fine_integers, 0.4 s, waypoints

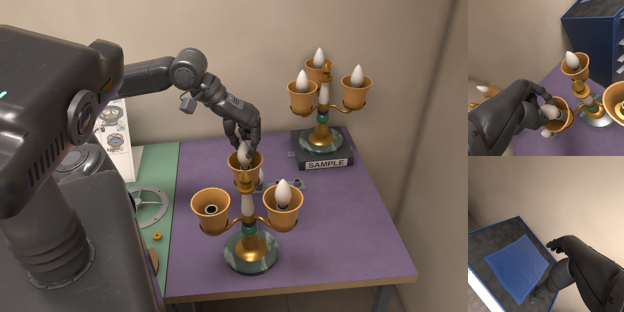R 337 -518 510, 1 0 -100, 100 0 1, 96, tips 15 -12 123, 21 106 124, 4 106 125, -13 107 122, -28 104 102. L 330 352 268, 0 0 -100, -87 50 0, 4, tips 1 -33 124, 29 -59 126, 7 -44 71, -10 -41 65, -21 -41 58. Base. Camera 91 -308 811, 24 74 -62, 93 -37 -8
33704,-51823,51047,22191,22202,73,9600,1493,-1203,12306,2112,10565,12424,394,10633,12532,-1255,10668,12163,-2816,10436,10223,32981,35185,26755,15726,-27194,20,412,57,-3254,12399,2886,-5904,12570,671,-4429,7080,-970,-4054,6471,-2118,-4061,5765,0,0,0

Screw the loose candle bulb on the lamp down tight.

33811,-51747,51048,22226,22228,2,9600,1492,-1200,12307,2112,10562,12425,393,10631,12533,-1256,10666,12164,-2816,10434,10224,33075,35235,26748,15602,-27254,19,1208,74,-2601,12404,2879,-6548,12570,669,-4429,7091,-976,-4057,6396,-2176,-4062,5680,11,1,-1
